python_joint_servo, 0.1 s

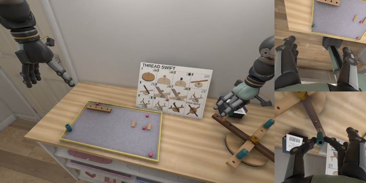R joints 123 43 -133 76 -76 29 8, 594 -407 172, -1 4 -100, -33 94 4, 16, tips 0 -18 144, 23 77 145, 0 16 146, -23 77 145. L joints -15 143 25 102 -76 49 -141, 470 366 355, 0 0 -100, 0 -100 0, 126, tips 0 76 145, 23 -74 147, 0 -74 147, -23 -74 147. Torso joints 726. Base. Camera 140 10 613, 77 9 -64, 11 -99 0
right.servo_j([2.141, 0.759, -2.320, 1.329, -1.335, 0.509, 0.143])
right.gripper.move(0.016)
right.move_thumb(0.000, -0.018, 0.144)
right.move_index(0.023, 0.077, 0.145)
right.move_middle(0.000, 0.016, 0.146)
right.move_ring(-0.023, 0.077, 0.145)
left.servo_j([-0.260, 2.503, 0.435, 1.788, -1.324, 0.862, -2.469])
left.gripper.move(0.126)
left.move_thumb(0.000, 0.076, 0.145)
left.move_index(0.023, -0.074, 0.147)
left.move_middle(0.000, -0.074, 0.147)
left.move_ring(-0.023, -0.074, 0.147)
torso.move(0.726)
base.move(0.000, 0.000, 0.000)

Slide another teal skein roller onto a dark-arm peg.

right.servo_j([2.132, 0.761, -2.317, 1.333, -1.328, 0.502, 0.149])
right.gripper.move(0.001)
right.move_thumb(0.000, -0.006, 0.139)
right.move_middle(0.000, -0.004, 0.137)
right.move_ring(-0.023, 0.078, 0.145)
